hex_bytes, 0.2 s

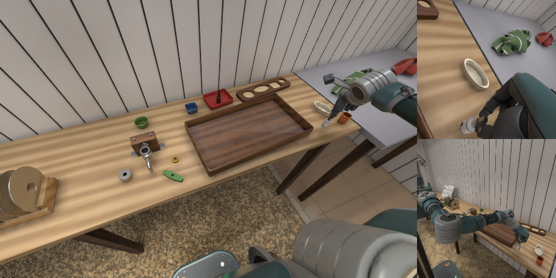R 488 473 489, 0 100 0, 58 0 82, 0, tips 15 35 124, 16 55 125, 7 44 65, -10 41 58, -22 41 52. Base. Head -21 52. Camera 579, 0 79 61, 100 0 0

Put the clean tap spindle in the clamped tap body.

97866A6ED7F9803747FFF800800800800800800800800800800800800800800800800800800800800
